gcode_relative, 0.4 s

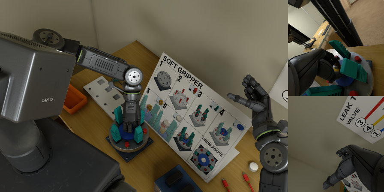R 516 -232 443, 18 97 17, 98 -15 -15, 81, tips 13 -10 103, 18 89 104, 3 90 105, -11 90 102, -24 88 86. L 420 76 111, 0 0 -100, 85 52 0, 19, tips 18 -24 104, 20 -56 105, 4 -55 104, -8 -34 52, -18 -34 47. Base. Camera -19 -284 998, 52 35 -78, 56 -83 0

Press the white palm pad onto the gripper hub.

T1 G91 G1 X-0.3 Y0.2 Z0.2
T2 G91 G1 X-0.7 Y0.6 Z0.0 A0.0 B0.0 C-0.8 S2.6
T2 M100 (thumb) -0.8 -3.7 -2.3
T2 M100 (index) -0.6 1.5 -0.5
T2 M100 (middle) -0.3 1.4 -0.1
T2 M100 (ring) 0.1 0.0 -2.6
T2 M100 (little) -0.6 0.4 -2.8
